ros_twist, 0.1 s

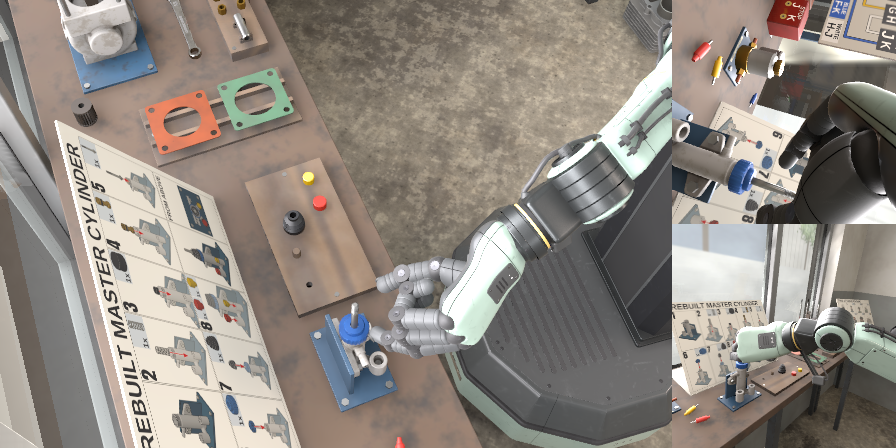R 539 187 169, 79 -38 -48, 42 91 -2, 25, tips 19 26 149, 20 87 150, 8 52 89, -13 48 80. Camera 683 504 985, -13 -47 -87, -96 27 -1

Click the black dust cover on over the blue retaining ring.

twist: {linear: {x: -0.009, y: -0.059, z: 0.000}, angular: {x: 0.07, y: 0.11, z: 0.35}}
gripper: {position: 0.024}
thumb: {thumb_x: 0.000, thumb_y: 0.000, thumb_z: 0.000}
index: {index_x: 0.000, index_y: 0.000, index_z: 0.000}
middle: {middle_x: 0.000, middle_y: 0.000, middle_z: 0.000}
ring: {ring_x: 0.000, ring_y: 0.000, ring_z: 0.000}
